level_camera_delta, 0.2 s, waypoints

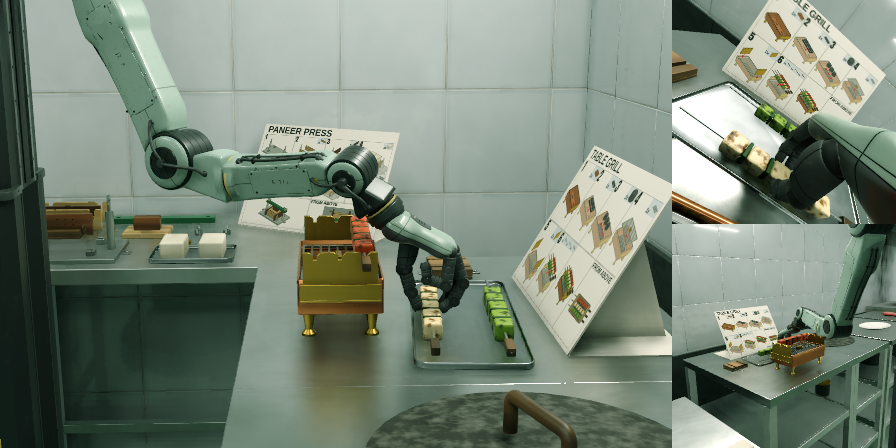R 158 489 1518, 4 100 -1, 100 -4 -5, 25, tips 19 34 149, 30 78 150, 8 78 150, -13 49 73. Base. Camera 529, 0 23 97, 100 1 0

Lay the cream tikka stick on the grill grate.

R500488500500500500486t503526492i498486496m499487495r500501497 B500500500
